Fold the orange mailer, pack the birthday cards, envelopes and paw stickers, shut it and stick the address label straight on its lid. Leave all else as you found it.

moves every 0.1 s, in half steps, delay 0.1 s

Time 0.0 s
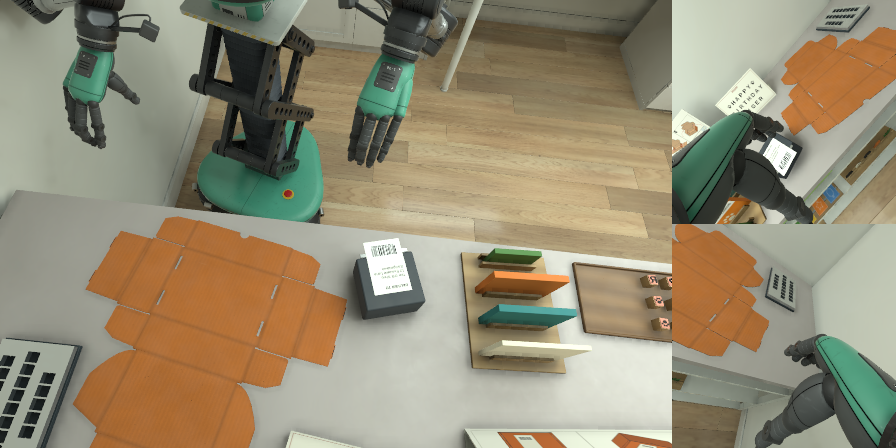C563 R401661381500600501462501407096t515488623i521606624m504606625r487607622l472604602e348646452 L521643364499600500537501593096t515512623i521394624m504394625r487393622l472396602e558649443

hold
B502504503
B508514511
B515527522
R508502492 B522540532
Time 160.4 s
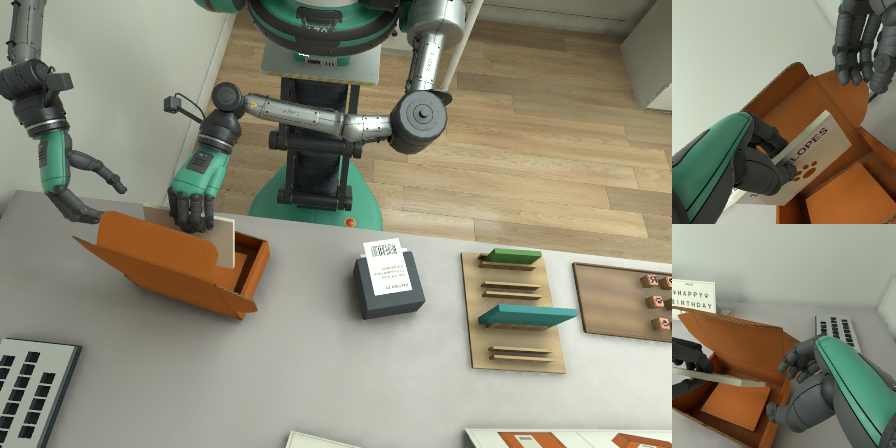C563 R409662336560579486477500403040t515520624i521575625m504574625r487574622l473577609e371621450 L442667331487588455532547582004t515463624i521443625m504445625r488448622l472447609e543644371

Lt497486495
L500500500
hold
hold
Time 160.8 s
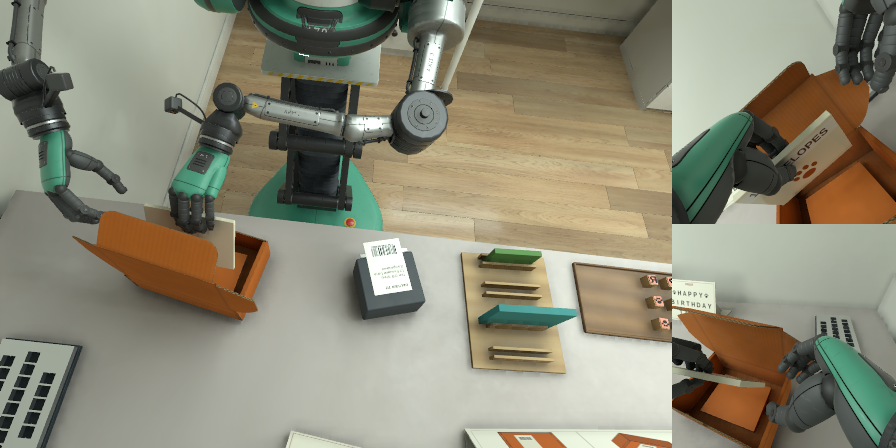C563 R409662336560579486477500403040t515520624i521575625m504574625r487574622l473577609e371621450 L442667331487588455532547582004t515463624i521443625m504445625r488448622l472447609e543644371

hold
L498536489487500503500e503510503
L495576476474502506500e504530511
L492600471467502509500e500544518
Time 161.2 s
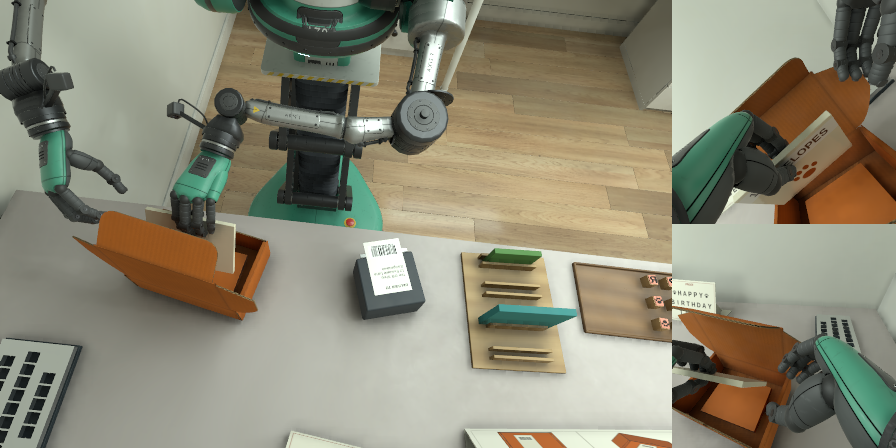C563 R409662336560579486477500403040t515520624i521575625m504574625r487574622l473577609e371621450 L442671329486585450532552579004t515463624i521443625m504445625r488448622l472447609e543644371

L492592473467502509500e491544520
L495572485478502507500e490534518
L499548494e493522511
L500522500
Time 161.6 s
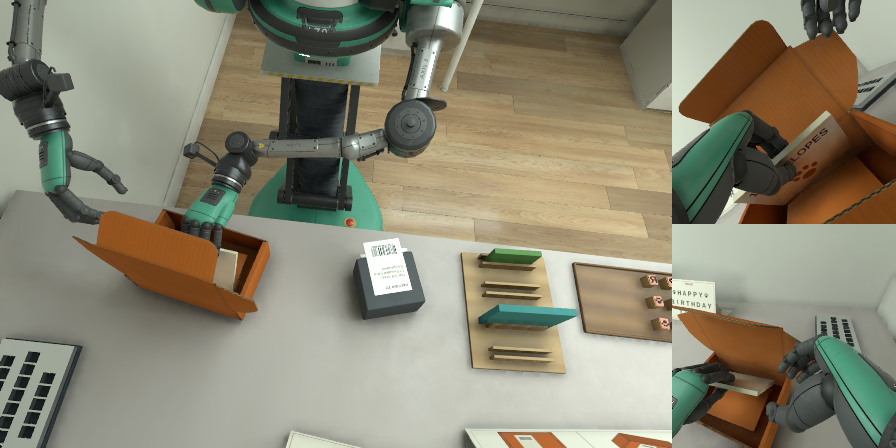C563 R409662336560579486477500403040t515520624i521575625m504574625r487574622l473577609e371622450 L440688324481574436530567568004t515463624i521443625m504445625r488448622l472447609e542652375

hold
hold
hold
Lt498490497i500506498m500503499r500502499
Lt499497499i500502499m500501499r500501500
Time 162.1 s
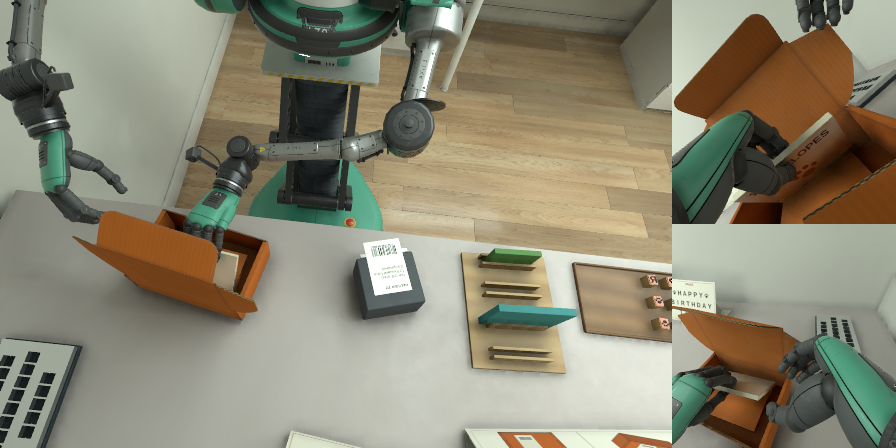C563 R409662336560579486477500403040t515520624i521575625m504574625r487574622l473577609e371622450 L440690324480574436530567568004t515463624i521443625m504445625r488448622l472447609e542654376

Lt500501500i500499500m500499500r500499500l500499500
Lt500501500i500498500l500498500
Lt500501500i500498500m500498500r500498500l500497500
Lt500502500i500497500m500497500r500497500l500497500
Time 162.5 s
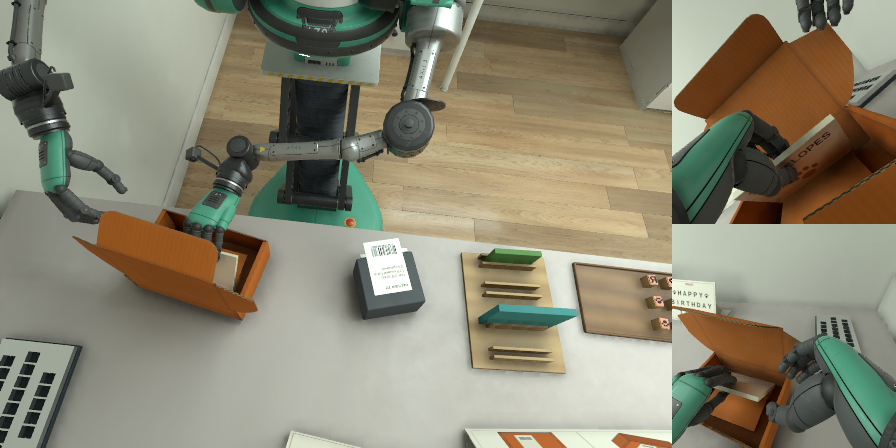C563 R409662336560579486477500403040t515520624i521575625m504574625r487574622l473577609e371622450 L440690324480574436530567568008t515466625i521442625m504444625r487446622l472446609e542654376

Lt500505499i500494500m500493500r500493500l500494500
Lt500510499i500490500m500488500r500487500l501489500
Lt500512500i500488500m500487500r500484500l500487500
Li500492500
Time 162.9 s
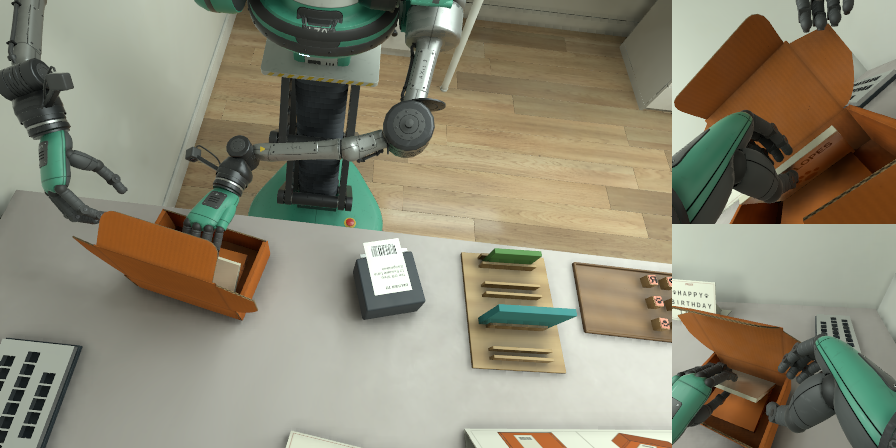C563 R409662336560579486477500403040t515520624i521575625m504574625r487574622l473577609e371622450 L440690324480574436530567568024t515473624i521434625m504434625r487436622l473437609e542654376

Lt500504500l500491500
Ll500494500
Lm500499500
hold
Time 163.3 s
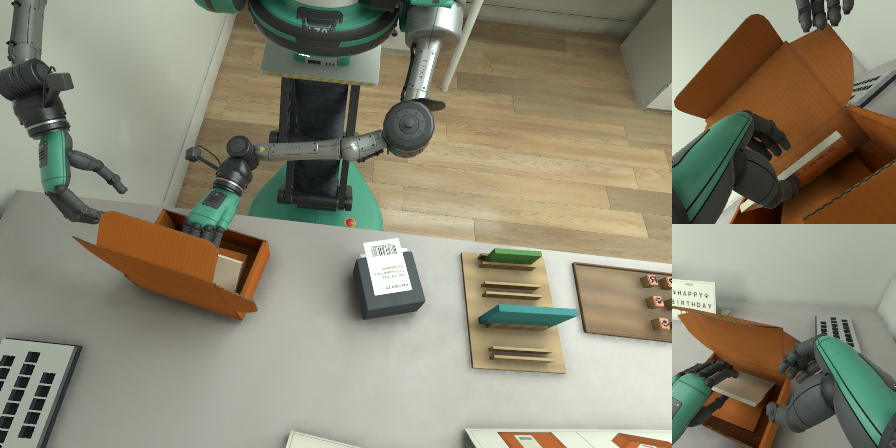C563 R409662336560579486477500403040t515520624i521575625m504574625r487574622l473577609e371622450 L440690324480574436530567568036t515479624i521428625m504428625r487427622l473426609e542654376

L500500500502498499500
L500504500517496496500
L500510500532494493500
L500512500541494493500
L500512500543492494500
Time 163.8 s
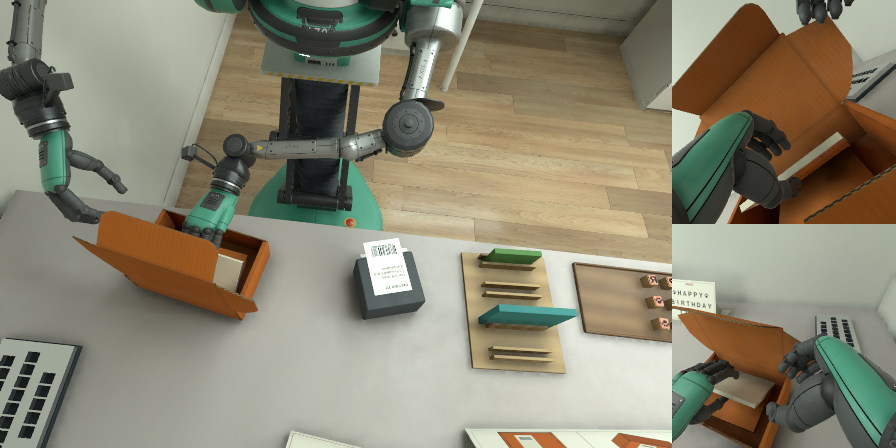C563 R409662336560579486477500403040t515520624i521575625m504574625r487574622l473577609e371622450 L440691324484581444529558576037t515479624i521428625m504427625r487427622l472425609e541653376

L500512500543492492500e480486497
L501512504544494490500e478480497
L506512520546496488500e483470492
L511508533548498487500e488466489
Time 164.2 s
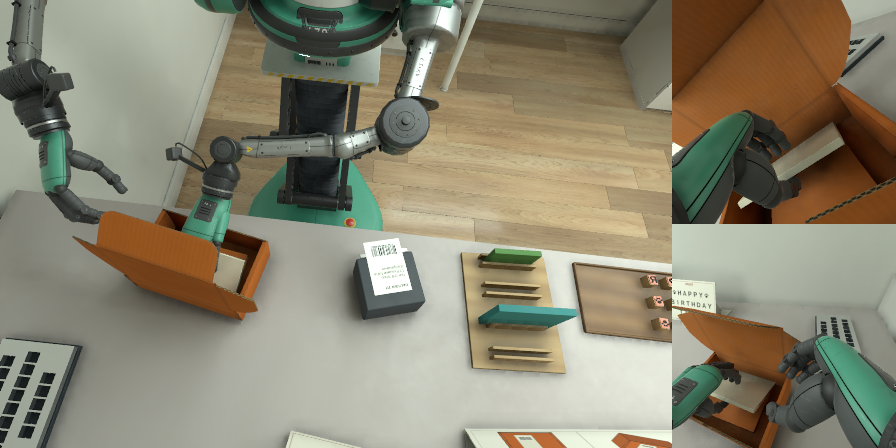C563 R409662336560579486477500403040t515520624i521575625m504574625r487574622l473577609e371622450 L441694325490594467528534590037t515479624i521428625m504427625r487427622l472425609e538651375

L510482529535500490500e494456484
L505454514518500494500e500454484
L510438502507500497500e510466486
L523442499506502499500e521484489
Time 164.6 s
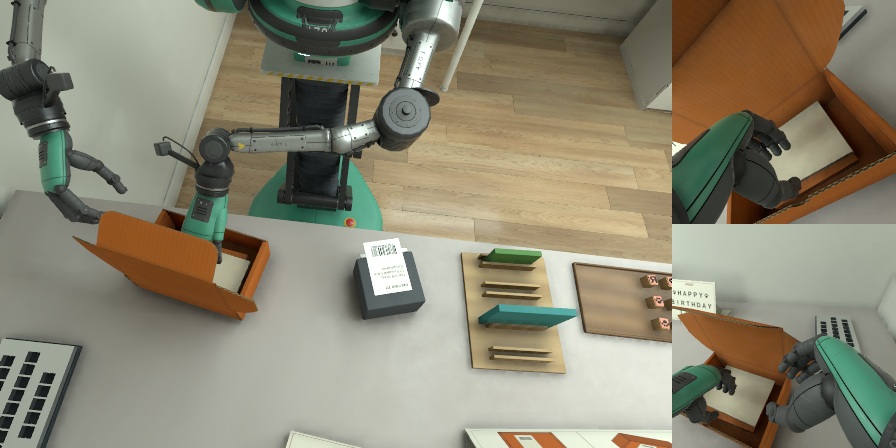C563 R409662336560579486477500403040t515520624i521575625m504574625r487574622l473577609e371621450 L442692331498600494529506596037t515479624i521428625m504427625r487427622l472425609e536643373

L545444494504504499500
L563446492504506499500
L583450489504506499500
L593452487504508499500
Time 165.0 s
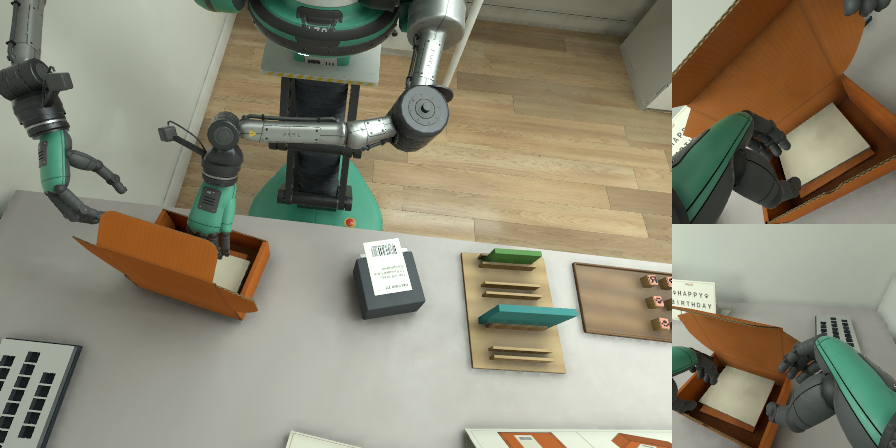C563 R409662336560579486477500403040t515520624i521575625m504574625r487574622l473577609e371621450 L449682331499600497530503595037t515479624i521428625m504427625r487427622l472425609e544640370

L602458487e597486496
L607464491502504499500e600486503
L612476494e604492512
L620486498502500499500e607498523
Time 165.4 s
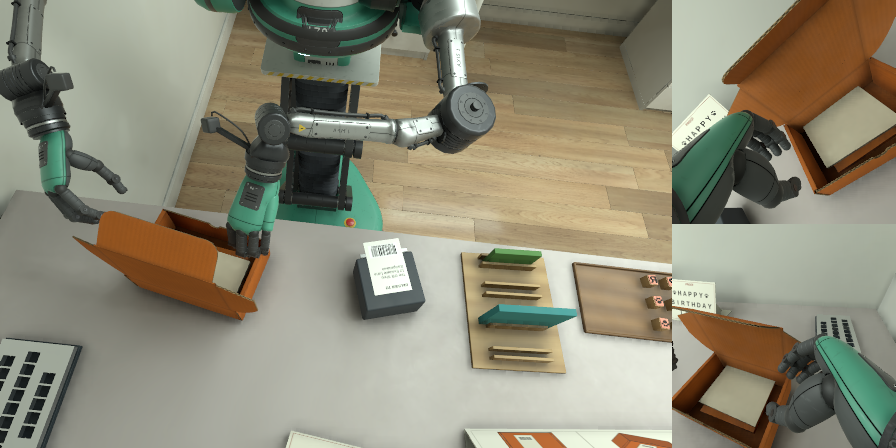C563 R409662336560579486477500403040t515520624i521575625m504574625r487574622l473577609e371621450 L471672328499600499535501594037t515479624i521428625m504427625r487427622l472425609e564637369

L626496499502496499500e609500534
L629502502502494499500e611498545
L631506502502494500500e608496555
L631504502500494500500e605492562
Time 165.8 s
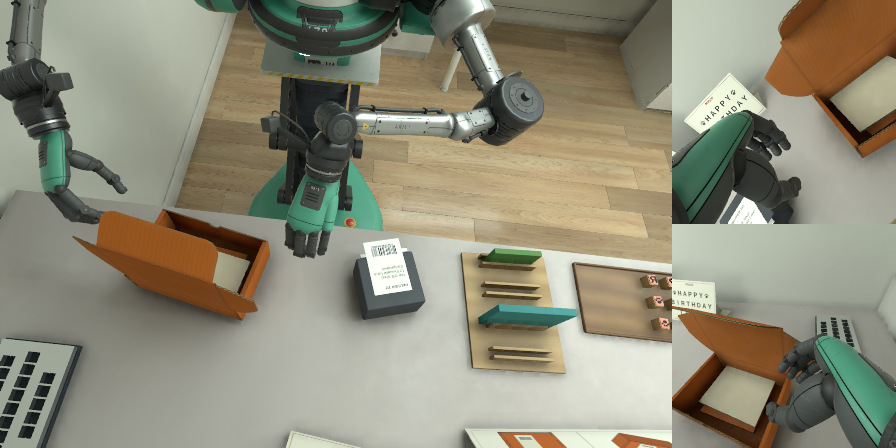C563 R409662336560579486477500403040t515520624i521575625m504574625r487574622l473577609e371621450 L496670328500600500533500594037t515479624i521428625m504427625r487427622l472425609e586637376

L631504502500494500500e598486571
L631504502500494498500
L631504502502492499500
L629504502502492499500
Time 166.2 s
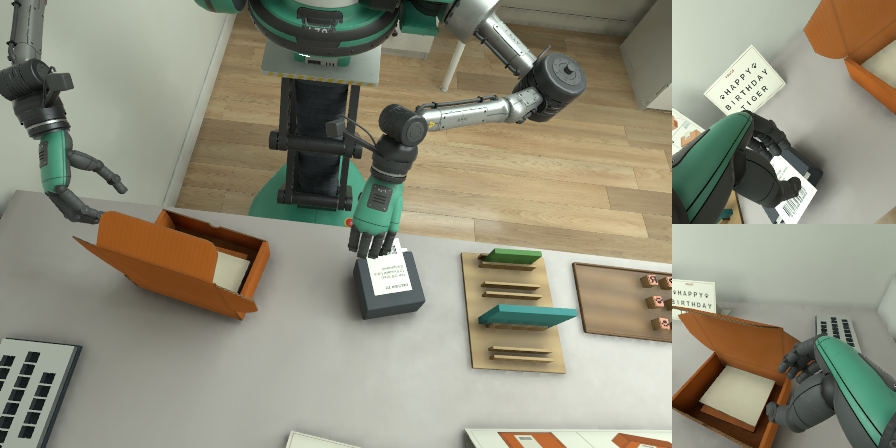C563 R409662336560579486477500403040t515520624i521575625m504574625r487574622l473577609e371621450 L522671328500600499529501596037t515479624i521428625m504427625r487427622l472425609e607634390

L629502502500494500500
L629502502500494500500
L629502502500494500500
L629504502500494500500
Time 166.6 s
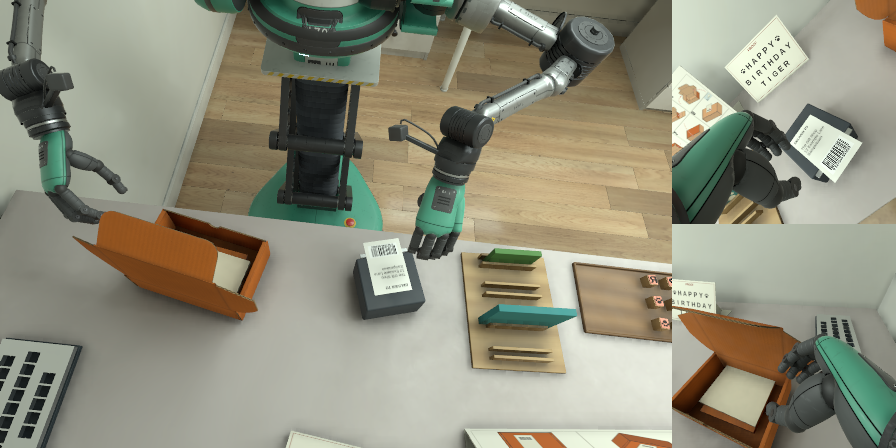C563 R409662336560579486477500403040t515520624i521575625m504574625r487574622l473577609e371621450 L546672328500600499525501597037t515479624i521428625m504427625r487427622l472425609e620629409

L631504502500494500500
L631504502502492500500
L629502502502492500500
L627504501500494500500
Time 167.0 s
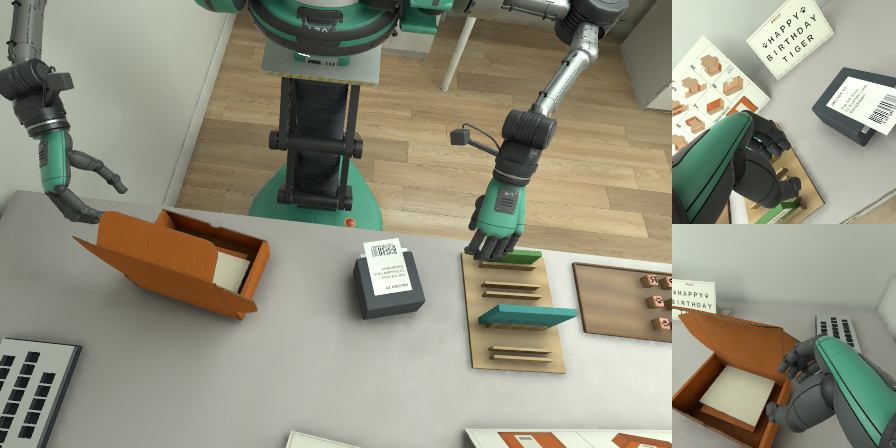C563 R409662336560579486477500403040t515520624i521575625m504574625r487574622l473577609e371621450 L576673328500600500520500598037t515479624i521428625m504427625r487427622l472425609e626621425

L616512503500494498500
L600522503
L572538501500496500500
L545550500
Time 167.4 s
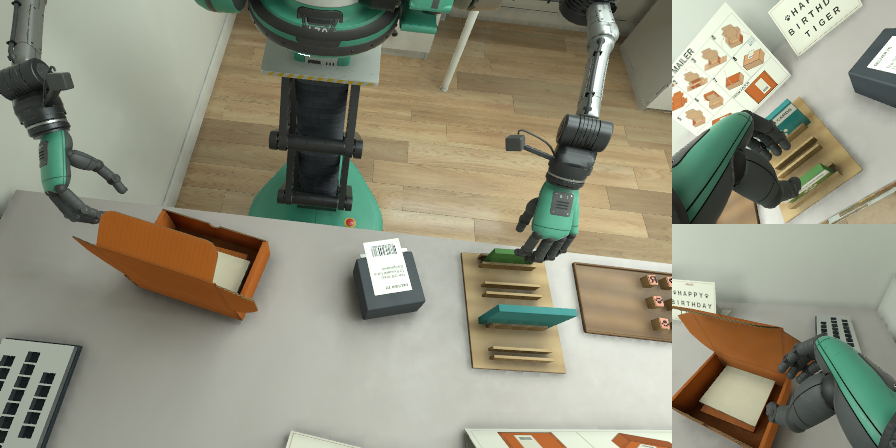C563 R409662336560579486477500403040t515520624i521575625m504574625r487574622l473577609e371621450 L597675329500600500516500599037t515479624i521428625m504427625r487427622l472425609e627616434

L521538499
L506516499
hold
hold
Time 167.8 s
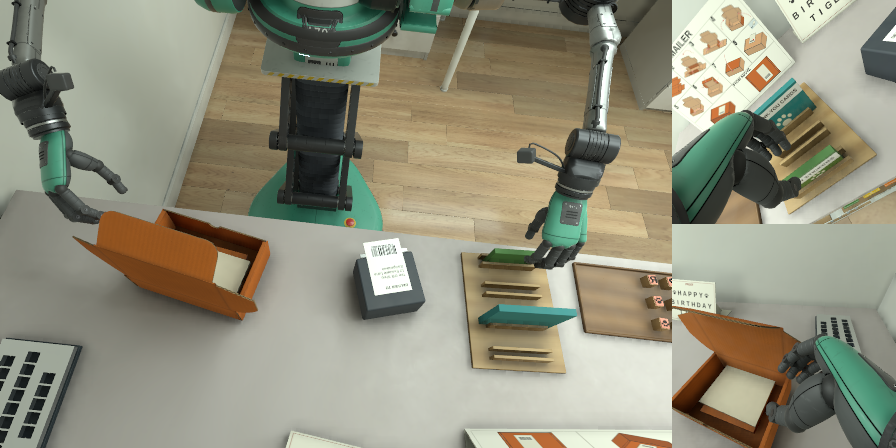C563 R409662336560579486477500403040t515520624i521575625m504574625r487574622l473577609e371621450 L606683329500600500515500599037t515479624i521428625m504427625r487427622l472425609e627616434

hold
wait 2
L498498500
hold
hold
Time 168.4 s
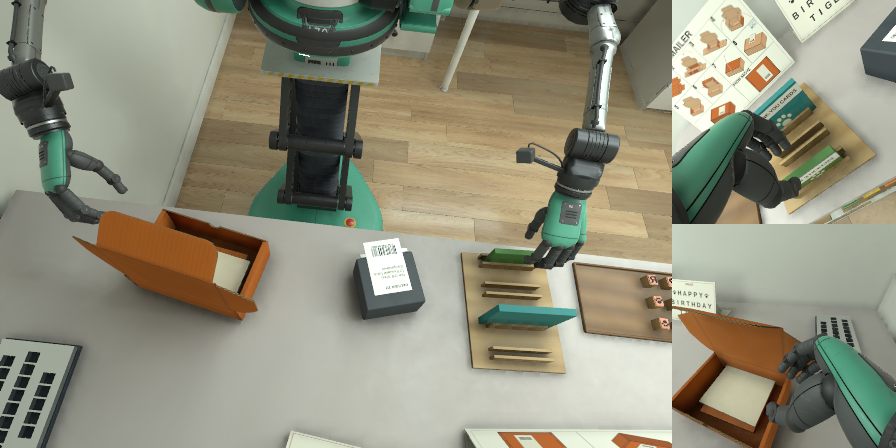C563 R409662336560579486477500403040t515520624i521575625m504574625r487574622l473577609e371621450 L606682329500600500514500599037t515479624i521428625m504427625r487427622l472425609e627616434

hold
L498528501t500495500i500505500m500505500r500506500l500504500
L495558503
L495576505t500495500i500505500m500505500r500506500l500505500
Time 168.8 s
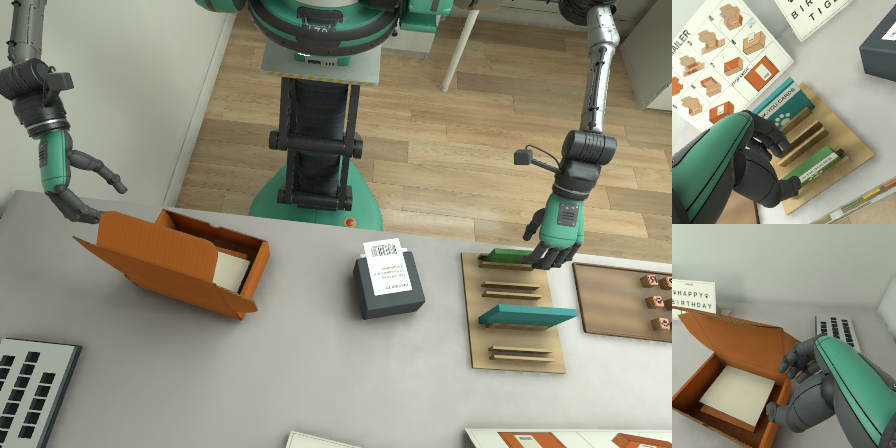C563 R409662336560579486477500403040t515520624i521575625m504574625r487574622l473577609e371621450 L605686329500600500515500599032t515477624i521430625m504430625r487430622l472427609e627616433

L497568503t500496500i500505500m500505500r500506500l500505500
L497544503t500496500i500505500m500505500r500506500l500505500
Lt500496500i500505500m500505500r500506499l500506500
Lt500496500i500505500m500505500r500506499l500506500
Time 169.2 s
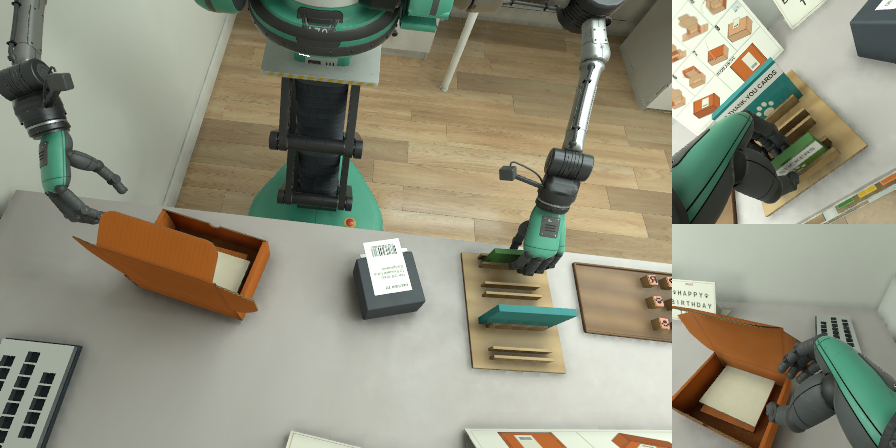C563 R409662336560579486477500403040t515520624i521575625m504574625r487574622l473577609e371621450 L604697329499600500515500599022t515472624i521436625m504435625r487437622l472433609e627619431

Lt500496500i500505500m500505500r500506500l500506500
Lt500496500i500505500m500505500l500506500
Lt500496500i500505500m500505500r500505500l500506500
Lt500501500m500506500r500505500l500506500
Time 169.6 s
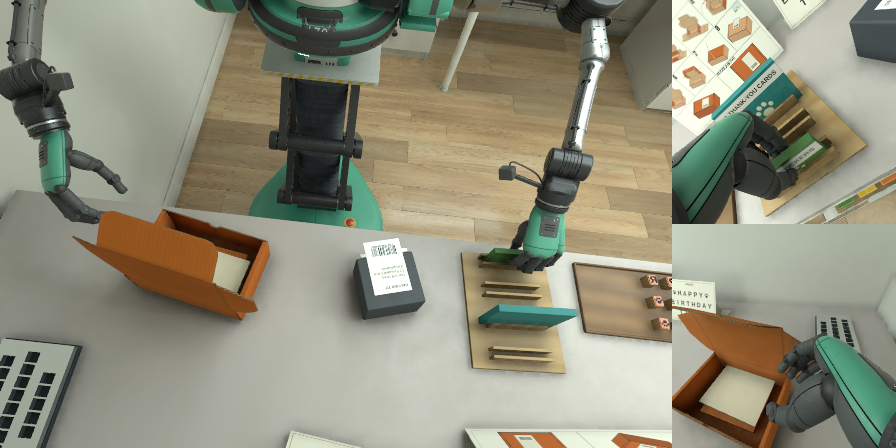C563 R409662336560579486477500403040t515520624i521575625m504574625r487574622l473577609e371621450 L604697329500600500515500599011t515467624i521442626m504442626r487444622l472441610e627619431

Li500500499m500506500l500505500
Lt500495499i500503499m500501499r500501499l501504500
Lt501488497i500505498r500502499
Lt501482495i500508498m500501498
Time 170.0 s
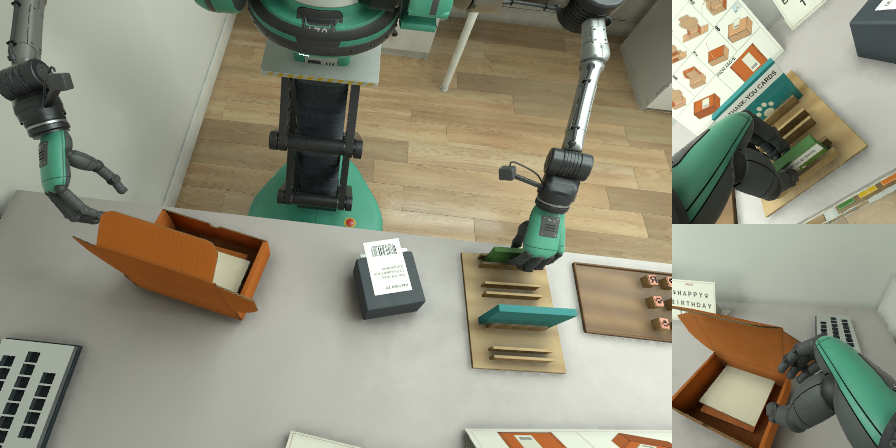C563 R409662336560579486477500403040t515520624i521575625m504574625r487574622l473577609e371621450 L604697329500600500515500599009t515469625i521444625m504445626r487447622l472447610e627619431

Li499509497m500503498r501502499
Lm500504498r501503499
hold
L500496500
L500476500
